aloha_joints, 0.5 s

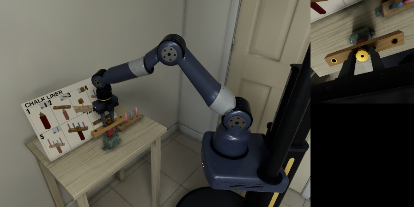R joints 10 53 59 0 68 -148, 622 -101 155, -1 0 -100, -67 -74 1, 34. Torso joints 513. Base. Camera 333 759 813, 6 -84 -54, -100 -7 0
[0.176, 0.919, 1.036, -0.005, 1.191, -2.585, 0.31, 0.513, 0.000, 0.000, 0.000]

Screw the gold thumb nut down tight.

[0.175, 0.921, 1.036, -0.006, 1.191, -2.533, 0.16, 0.513, 0.000, 0.000, 0.000]
